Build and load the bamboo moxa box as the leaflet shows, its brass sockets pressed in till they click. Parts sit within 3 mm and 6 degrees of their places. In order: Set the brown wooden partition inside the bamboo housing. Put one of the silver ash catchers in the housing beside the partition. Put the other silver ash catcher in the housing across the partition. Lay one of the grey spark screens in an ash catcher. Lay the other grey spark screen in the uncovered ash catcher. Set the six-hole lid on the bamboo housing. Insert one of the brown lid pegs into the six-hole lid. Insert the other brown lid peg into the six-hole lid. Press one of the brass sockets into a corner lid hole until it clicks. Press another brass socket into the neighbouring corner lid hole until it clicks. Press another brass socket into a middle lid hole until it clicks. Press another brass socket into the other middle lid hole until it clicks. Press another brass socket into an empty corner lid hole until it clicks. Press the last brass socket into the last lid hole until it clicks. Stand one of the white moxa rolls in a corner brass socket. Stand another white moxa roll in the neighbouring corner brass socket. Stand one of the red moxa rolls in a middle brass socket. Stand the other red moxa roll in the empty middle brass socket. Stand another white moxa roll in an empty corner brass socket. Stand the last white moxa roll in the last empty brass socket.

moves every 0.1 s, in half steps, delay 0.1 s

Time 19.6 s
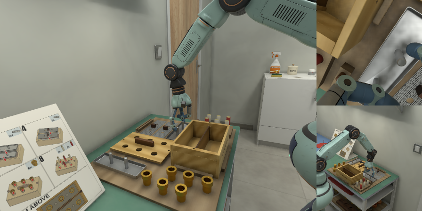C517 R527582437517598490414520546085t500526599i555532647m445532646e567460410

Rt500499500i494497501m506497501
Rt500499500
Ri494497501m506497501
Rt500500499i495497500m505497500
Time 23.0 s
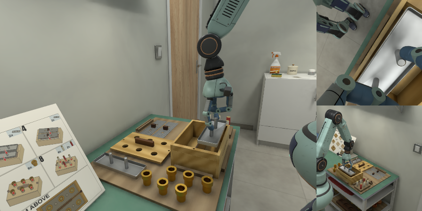C517 R552559386518598490414521546074t500527597i547528648m453527647e589427380

hold
R500500500
hold
R500504500499498498500
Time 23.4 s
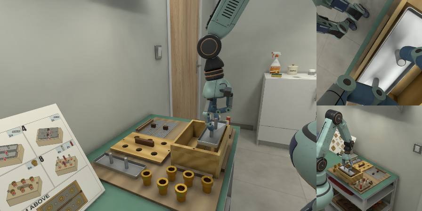C517 R552559386518598489414521546074t500527597i547528648m453527647e589427380

R497508500498498497500
R497514500
R500518500
R503520500
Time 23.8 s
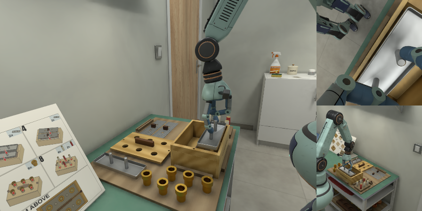C517 R551562386519597488414523545074t500527597i547528648m453527647e585429381

R502522499
R502532499
R500546500
R500552500
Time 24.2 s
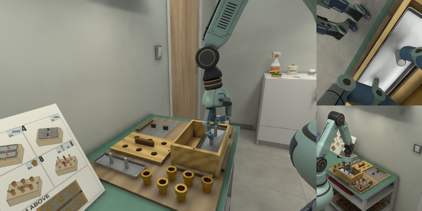C517 R552570386520597488414523545074t500527597i547528648m453527647e580433383

R500550500
R500542500
R500532500
R500522500
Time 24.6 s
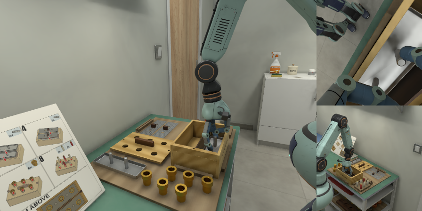C517 R552579386520597489414523545074t500527597i547528648m453527647e573439385

R501514502
R501508502
R500502500
hold
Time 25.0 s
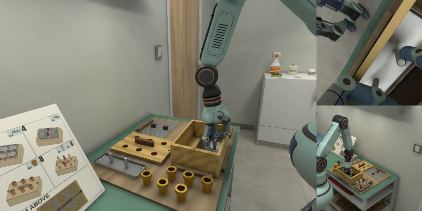C517 R552581386519597489414522545074t500527597i547528648m453527647e572440386

hold
Rt500502503i505503500m495503500
Rt500501504i506503500m494503500
Ri506503500m494503500
Rt500500502i506503499m494503499
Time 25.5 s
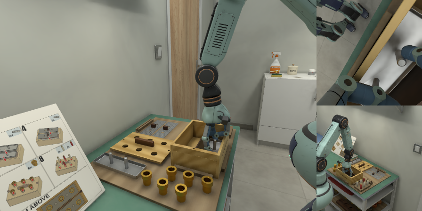C517 R552581386519597489414522545081t500528600i551530648m449529648e572440386

Rt500500502i503502499m497502499
Ri502501499
hold
Rt500500499
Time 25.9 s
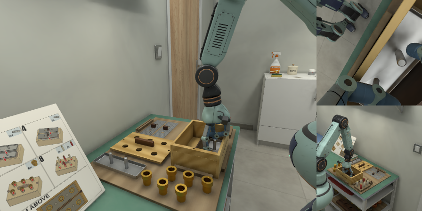C517 R552581386519597489414522545087t500528602i555532647m445532647e572440386

hold
Rt500499500
Rt500498501
hold
hold
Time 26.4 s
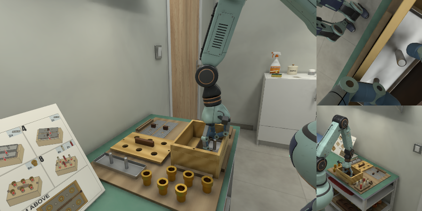C517 R552581386519597489414522545086t500527602i555532647m445532647e572440386

R500490500t500500499
R500476500
R500454500
R500438500t500500499
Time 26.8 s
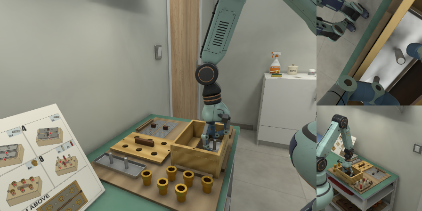C517 R552577386519597489414522545086t500526601i555532647m445532647e576436384

R500438500t500500498
R497448500500498500500
R479466499500490500500t500500498
R458482498498480504500t500500498
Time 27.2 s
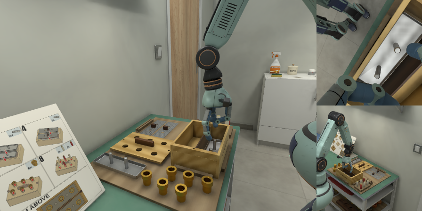C517 R551565386519598489413522544086t500526599i555532647m445532647e583430381

R432496497496466505500t500501499
R415504498496456508500t500500499
R404508497496452511500t500499500
R399508497496450511500
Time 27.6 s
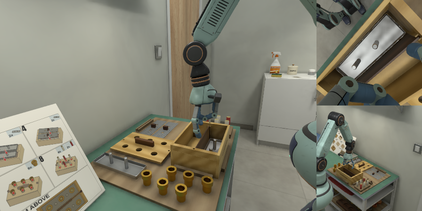C517 R535564386517598492403518517086t500527598i555532647m445532647e576435380

R401508496497450510500
R401508496497450510500t500499499
R399508495499450508500t500500499
R401508496499450508500t500500498
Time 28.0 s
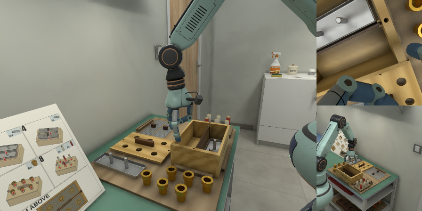C517 R513565385513599495403511479085t500525597i555532647m445532647e565445379

R401508496499450508500
R401510496499450508500
R399510497502450509500
R402510498502450509500t500501501
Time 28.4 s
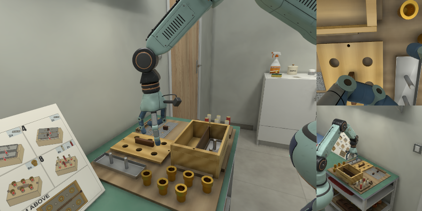C517 R490567385509600499418506444085t500526596i555532647m445532647e555457377

R402514495501450507500
R406524497502452506500t500501502
R422536497504460505500
R442544497502470503500t500501502
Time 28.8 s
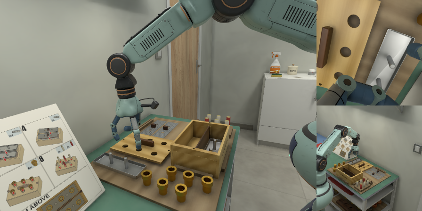C517 R469571385504600503444505417086t500527597i555532647m445532647e545477375

R466540499501482504500
R486528501t500499499
R496512501t500499500
R500506500t500499500
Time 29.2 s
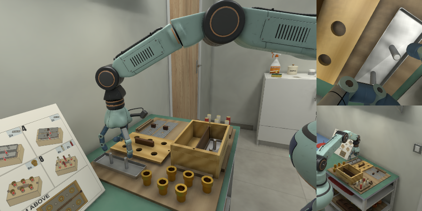C517 R463579384502600504453504412086t500527598i555532647m445532647e542485375

R500500500500500500500t500500499
hold
R500500500
R500502500
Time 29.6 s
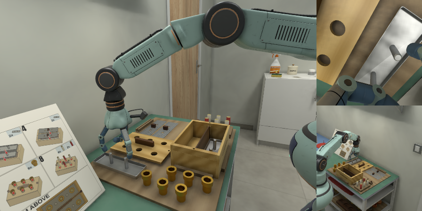C517 R463579384502600504453504412086t500526597i555532647m445532647e542485375

R498508501t500500501
R498516501
R498520501t500501502
R498520501t500501501
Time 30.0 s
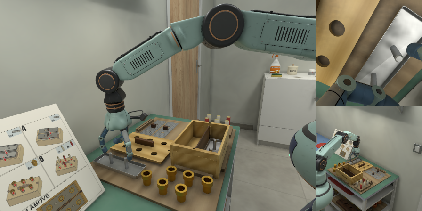C517 R463581385502600504453504412086t500527598i555532647m445532647e542488375

Rt500500499
R500504500t500499500
Rt500499500
Rt500499499
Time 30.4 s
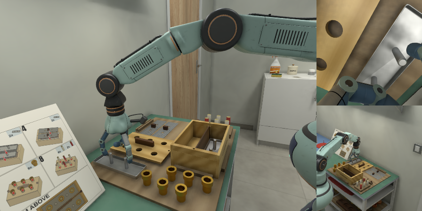C517 R462583385502600504453504412086t500527598i555532647m445532647e541489375

Ri494496501m506497501
Rt500500499
Rm506497500
Rt500501501i495497500m505497500
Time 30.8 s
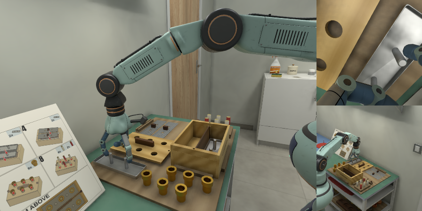C517 R462583385502600504453504412078t500526597i550529647m450529647e541489375

Rm504497500
Rt500501502i497498500m504497500
Rt500501502i495497500m505497500
Rt500501503i494497500m506497500
Rt500501503m507498500
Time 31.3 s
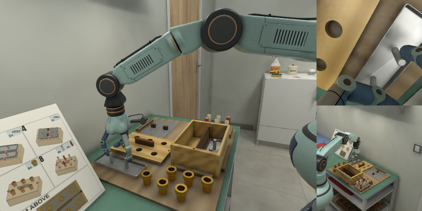C517 R462583385502600504453504412074t500528600i547526647m453526647e541489375

Ri493499500m507499500
Rm508500500
Rt500500501i492501500m508501500
hold
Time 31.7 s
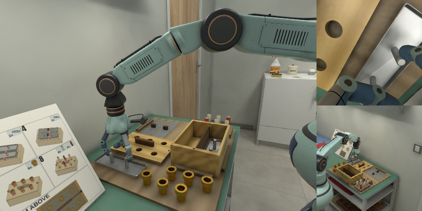C517 R462583385502600504453504412074t500528602i547526647m454526647e541489375

R500496500
R500488500
R500474500
R500458500
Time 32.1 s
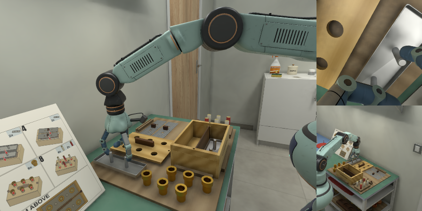C517 R463581385502600504453504412075t500528603i547527647m453527647e542487375

R504446499500504500500
R524438502500516500500
R546432507500528500500
R571438513498544501500
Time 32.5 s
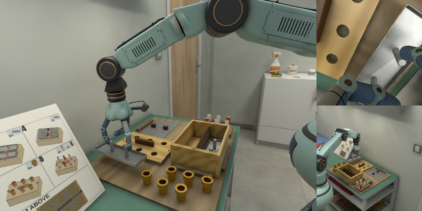C517 R468568385502600504443504418075t500528603i547528647m453527647e546473375

R589454514498556501500
R601470515500560500500
R603480516499564498500
R603484516497564500500
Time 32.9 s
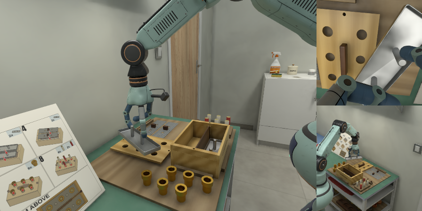C517 R489560388502600502413503451075t500528603i547528647m453527647e559451378

R602486517499564498500
R603488516498566497500
R603490516498564497500
R602488517500564497500
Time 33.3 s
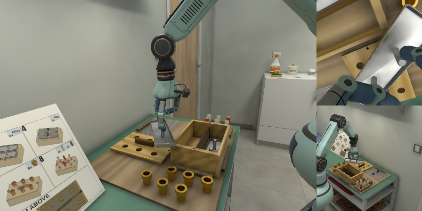C517 R512558391503600499400503498075t500528603i547528647m453527647e573437380

R601488515500564497500
R594498513500558497500
R581508513500550497500
R550516509500532497500
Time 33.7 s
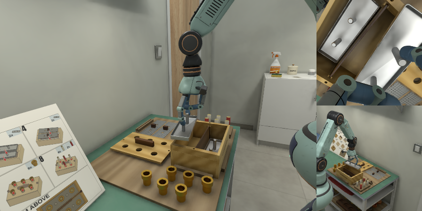C517 R534558394503600498410504544075t500528603i547528647m453527647e585429381

R524518504499514498500
R506512501499504498500
R500504500
R500500500
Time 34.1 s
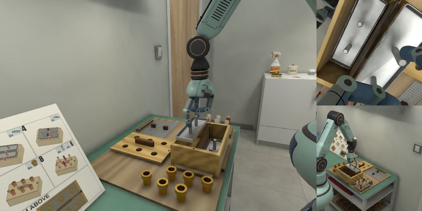C517 R535560394504600497412505547075t500528603i547528647m453527647e584429382

hold
hold
R498504501
R498510501499498498500
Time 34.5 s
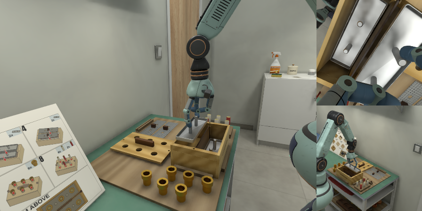C517 R535560395504600497412505547075t500528603i547528647m453527647e584430382

R498516501
R498518501
R500520500
R500522500
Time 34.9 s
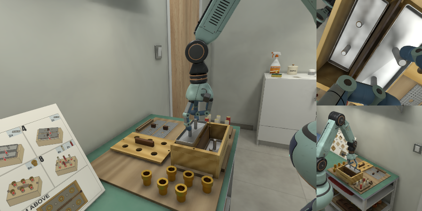C517 R535564395505600496412506546075t500529603i547528647m453527647e581432383

R500534500
R500544500
R502552499
R502552499
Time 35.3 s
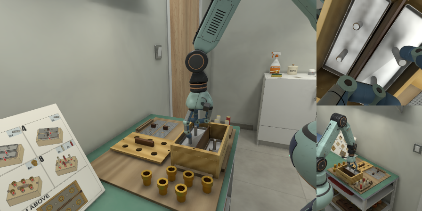C517 R535574395505600496412506546075t500528603i547528647m453527647e575437385

R503542500
R501530502
R500522500
R499514498
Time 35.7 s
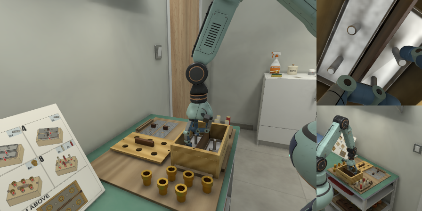C517 R535581395505600496412506546075t500528603i547528647m453527647e570442387

R500508500
R500502500
hold
hold
Ri505503500m494503500
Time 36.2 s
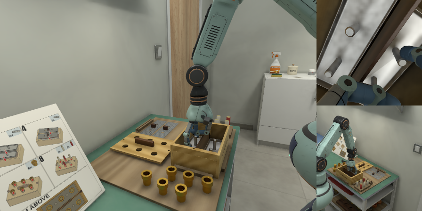C517 R535582395505600497412506546075t500528603i547528647m453527647e570442387

Ri506503500
Ri506503500m494503500
Ri506503499m494503499
Rt500500499i503502499
Rm498501499
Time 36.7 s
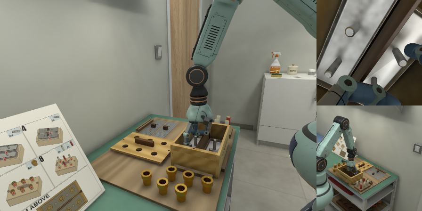C517 R535582395505600497412506546086t500528603i554531647m446531647e570442387

hold
Rt500498501
hold
hold
Rt500500499
